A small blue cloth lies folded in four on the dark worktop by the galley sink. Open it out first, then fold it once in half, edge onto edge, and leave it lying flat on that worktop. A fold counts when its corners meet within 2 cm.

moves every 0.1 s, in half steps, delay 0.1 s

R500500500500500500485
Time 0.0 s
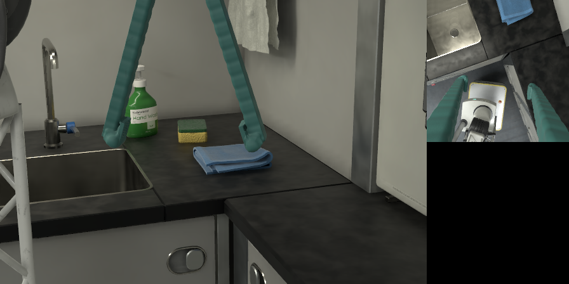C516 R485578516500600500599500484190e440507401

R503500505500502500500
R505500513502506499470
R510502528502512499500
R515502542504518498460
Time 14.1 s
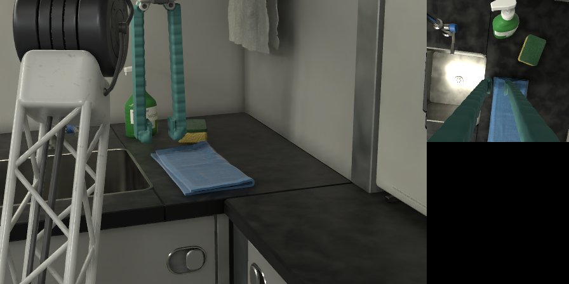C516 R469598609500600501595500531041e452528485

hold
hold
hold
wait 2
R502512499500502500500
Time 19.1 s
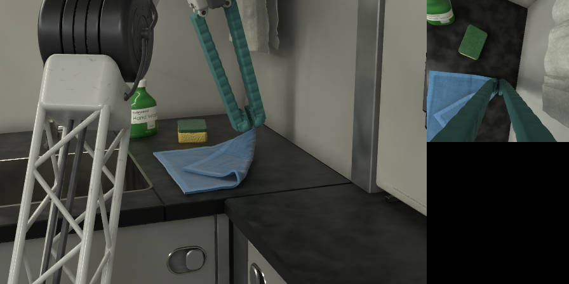C516 R517598625529595513590469530003e460531489

R506526503492500506500
R504514503494500506511
R503506501
R504500500
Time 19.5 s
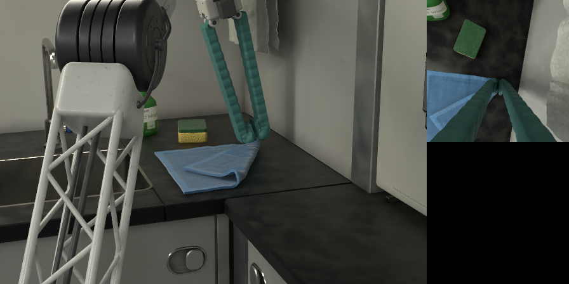C516 R519604625524597509591474532003e463535496

hold
hold
hold
hold
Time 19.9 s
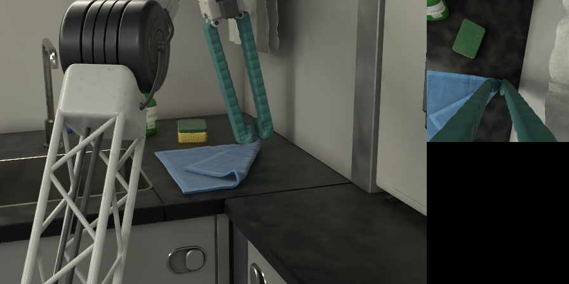C516 R519604625524597508591475532014e464536496

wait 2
R503498501502500495514
R506498503503500489516
R512494505507500483500
R517492507508502477518
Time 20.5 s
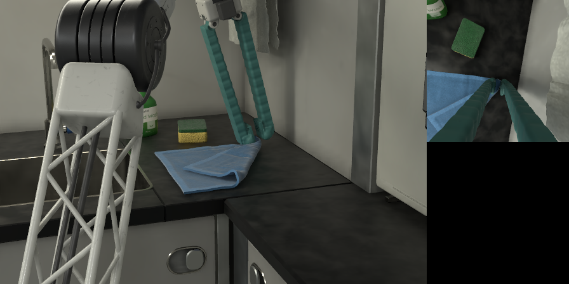C516 R520604626527596509591471531014e462534495

R514482504513508473500
R507476501515512476516
R493468490514514488500
R482470478511516499504
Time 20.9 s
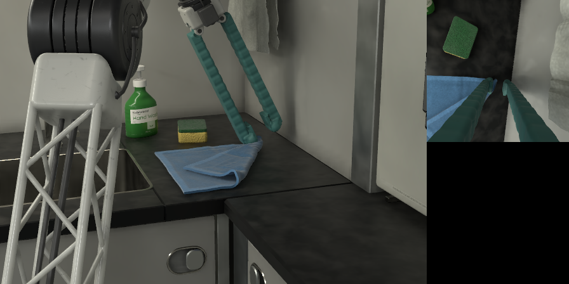C516 R523601626544589514586454524035e455529486

R465476460505514513500
R453484446499510523504
R447490433495506530500
R438496426493504533505
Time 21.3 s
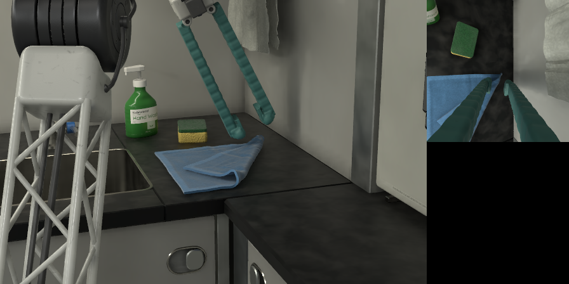C516 R516596619539591514590459513043e453525479

R438498422491504534500
R437500423490504532504
R434502422489504531500
R437502423488504529500
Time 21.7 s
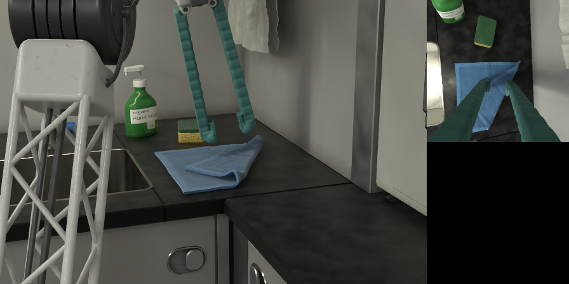C516 R502596603519598510597480511051e455521470

R443506431487504527500
R450510440488504524500
R463510456490502519500
R476506472493502513500
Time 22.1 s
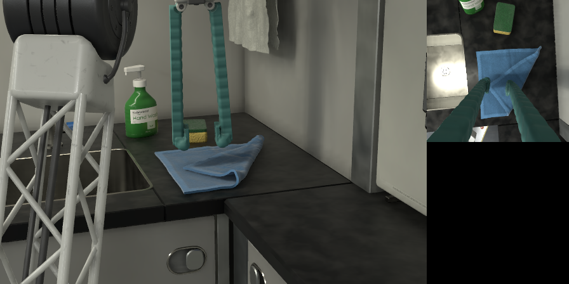C516 R490597588501600503600498509051e456518463

R488504486
R495500496497500504500
hold
hold
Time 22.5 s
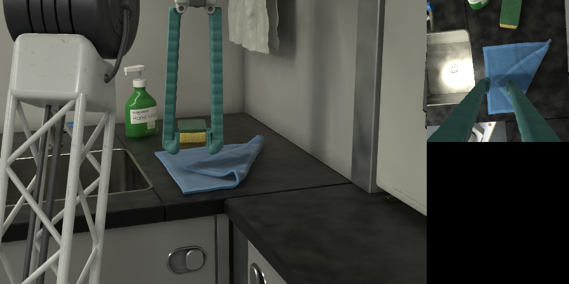C516 R486598584496600500600504508051e457518463

R500512500
R498524501
R496532502
R496532502
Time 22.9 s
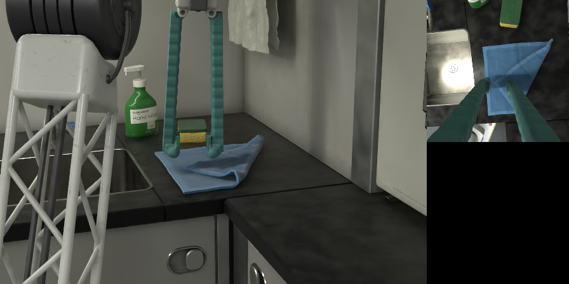C516 R486600585495600500600505508051e457518463

R498526501
R500516500500500500460
R503506501500500500460
R505502502500500500460
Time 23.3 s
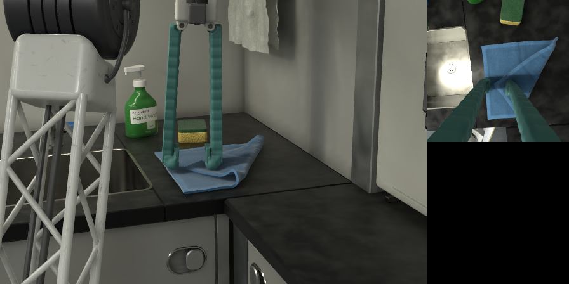C516 R486606585495600499600505508051e457518463

R509502500500500500460
R512502501500500500460
R514502501500500500490
R515502503500500500490
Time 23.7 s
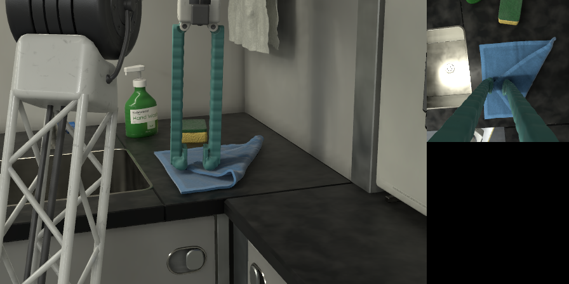C516 R488606585496600499600504508025e458518463

R516500501500500500492
R514498501
R510496502500500500495
R503496501
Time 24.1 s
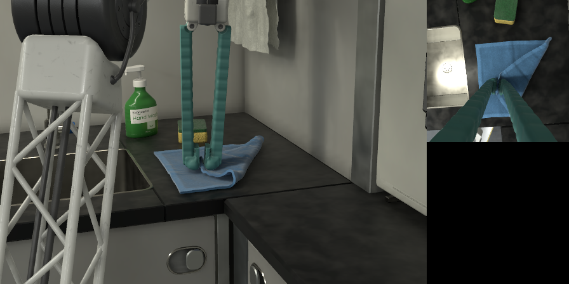C516 R491606585495600499600505508007e459519464

R500494500
R500492500
R500490500
R500486500500500500490
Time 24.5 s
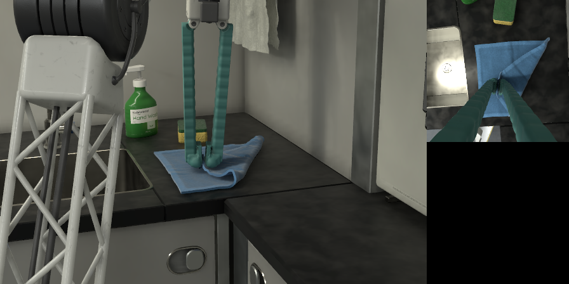C516 R491605585496600499600505508004e459519464

R500484500
R502486499
R502492499
hold
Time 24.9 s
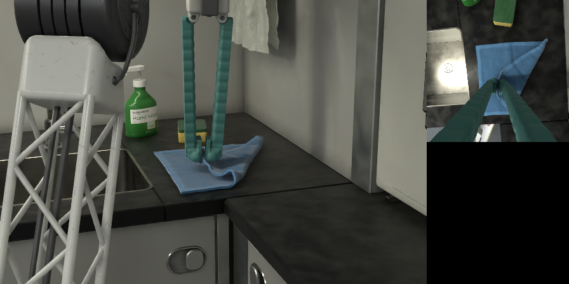C516 R492602585496600499600504508004e459519465

hold
R504488498502502499500
R512476496506504499500
R528462492512510498500
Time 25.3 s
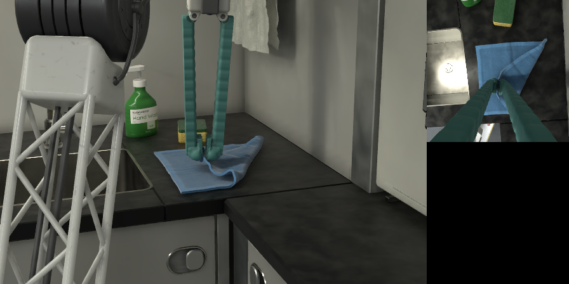C516 R492601585496600500600504508004e459519465

R541452487516516496500
R557450484516522496500
R565456482515526494500
R574470481510530493500
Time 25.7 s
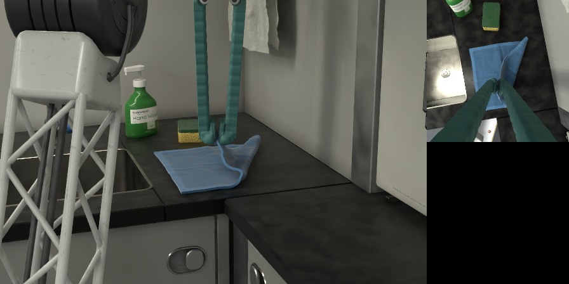C516 R500591583498599510600503497004e460516455

R577482479506532490500
R581500482502532490500
R580512480499532489500
R575530483495530491500
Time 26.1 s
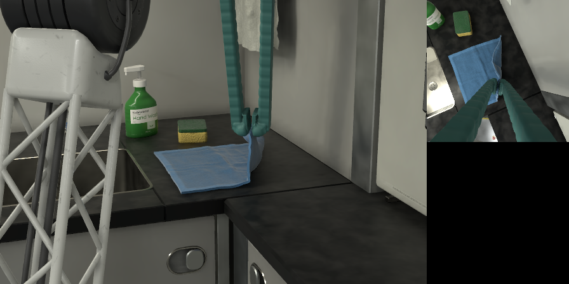C516 R517587578505599515597499475004e461514448

R569540484494528492500
R557548488492524493500
R540550490490518494500
R526546493490512494500
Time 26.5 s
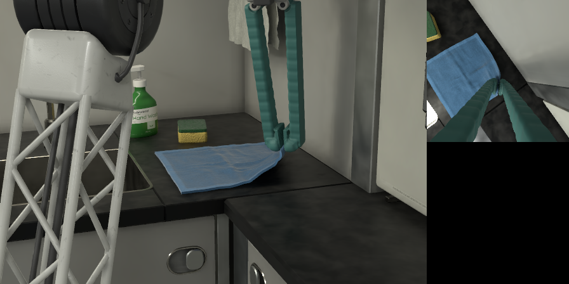C516 R532595575511599510589494456003e464515451

R516538496490508494500
R507526501493504495500
R504516500495502496510
R504504498
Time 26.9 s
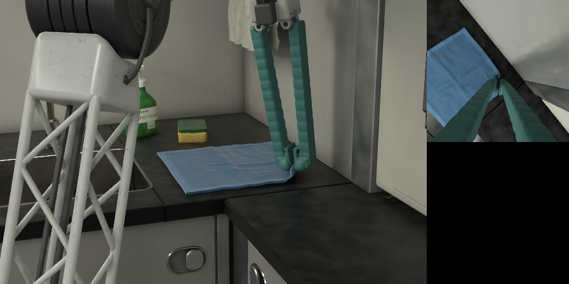C516 R536604574515599502586488451003e465517456

hold
R504500498
hold
hold
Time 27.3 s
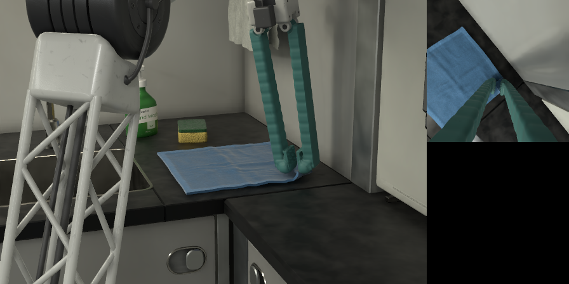C516 R536604574516599502586486451014e465517456

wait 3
R504498498500500500514
R507496496500500500517
R513494491
R517490489500496500516
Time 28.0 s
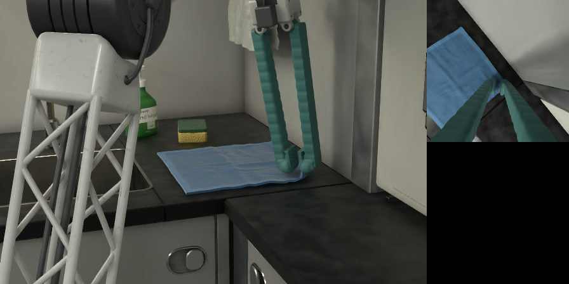C516 R537604573516599502586487450016e466517456

R516480492500490500500
R505474497498484501500
R484472508496478502500
R463474520497474504500
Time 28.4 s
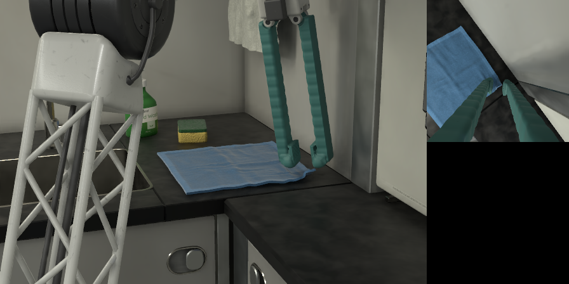C516 R540600571516599503589487457032e467517455

R440480532499474503500
R426486539500476504500
R416492547498476505500
R414498548498476505500
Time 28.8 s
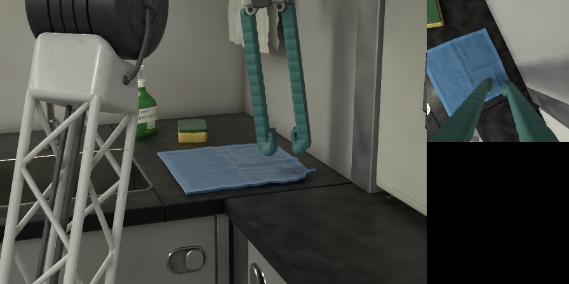C516 R528596578513599504596488474032e464517458

R410500548498478505500
R412500547499478507503
R413502548499478507500
R412500547498478505500
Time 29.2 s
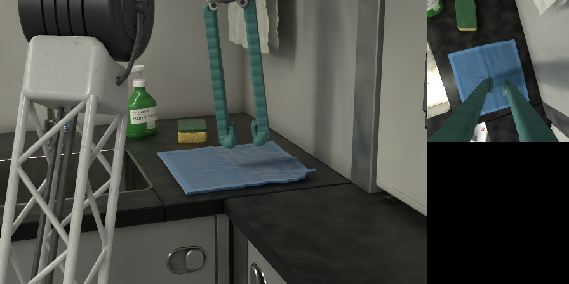C516 R509595588510599504599490491032e460519465

R412500547498478505500
R414504548497478508500
R416506547497478508500
R418510546496478509500
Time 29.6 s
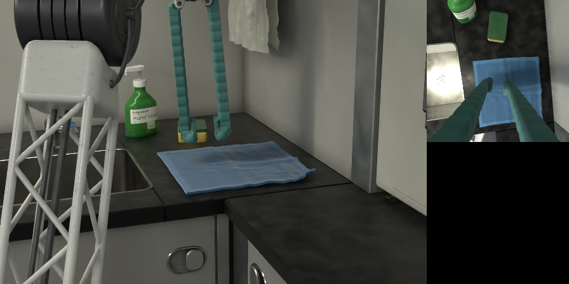C516 R491595599507600503599493508035e456523474

R426514539495480507500
R437516535497482506500
R450512526498488505500
R470508516498492505500
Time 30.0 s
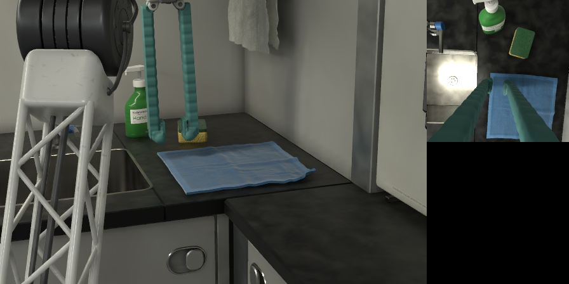C516 R474598608503600500597497523035e453528485

R488506507
R496500502
hold
hold
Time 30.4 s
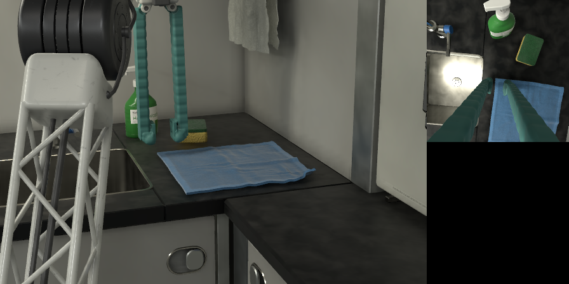C516 R470599610501600500596499527035e452530488

R502512499
R501524497
R501534497
R501534497
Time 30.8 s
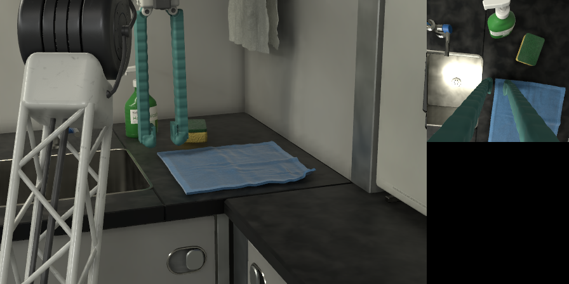C516 R470602610501600500596500527035e452529487

R501528497500498500500
R502516499
R500508500
hold
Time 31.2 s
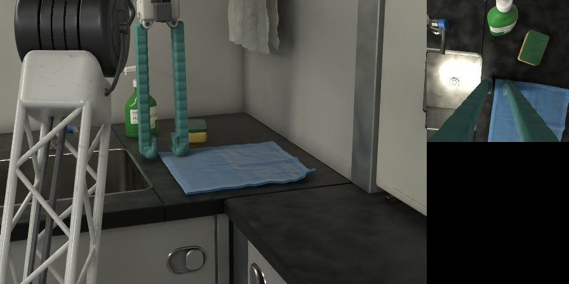C516 R471607610501600500596499528035e452528485

R500508500500500500465
hold
hold
hold
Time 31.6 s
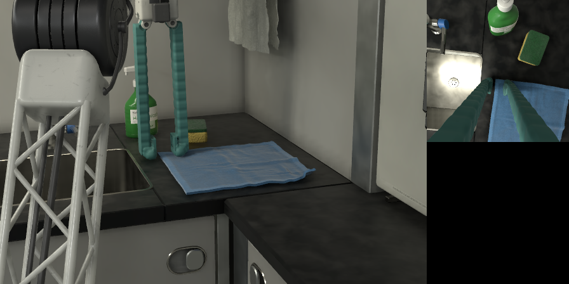C516 R470607610502600500596498528035e452527485

hold
hold
hold
hold
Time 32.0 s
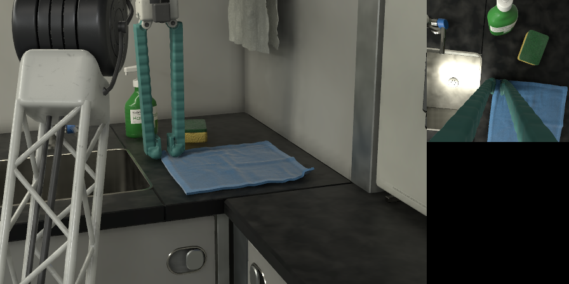C516 R471607610502600500596498528011e452527484

hold
hold
R498506501
R497500499
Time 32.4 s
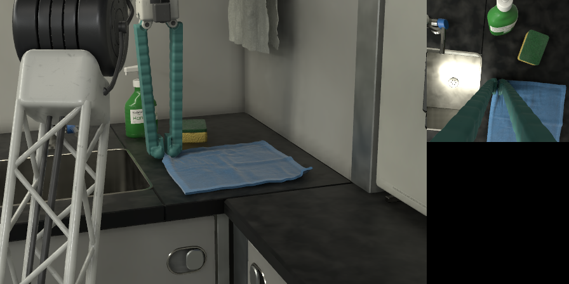C516 R471607610501600500596499528003e452527485

R496492500
R493482499
R492474497
R494476497
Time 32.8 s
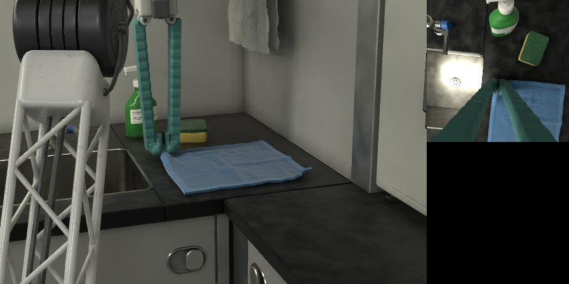C516 R469604610501600500596499528003e452528485

R495482498
hold
hold
hold
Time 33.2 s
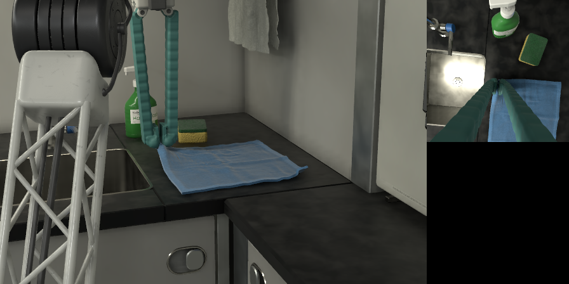C516 R468601609501600500596499528003e451528486

hold
R503490501504500498500
R507480501508500494500
R513464502517500489500
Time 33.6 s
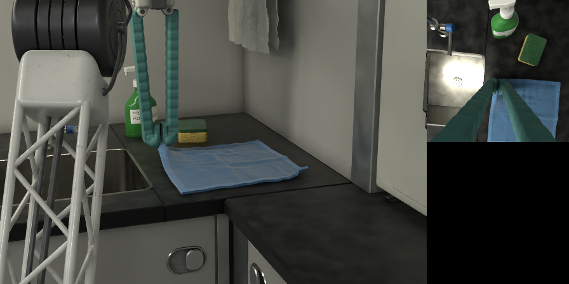C516 R469600609502600501596498528003e451528485

R516454505521500484500
R522444507525498480500
R529444512528498476500
R539446513528498476500
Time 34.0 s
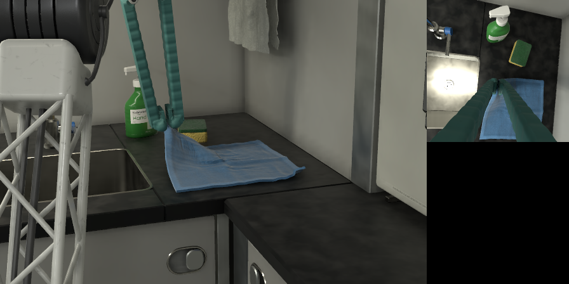C516 R473590611514598516595482527003e447521473

R551452519527498479500
R562462524522498482500
R571470528517496484500
R579488533
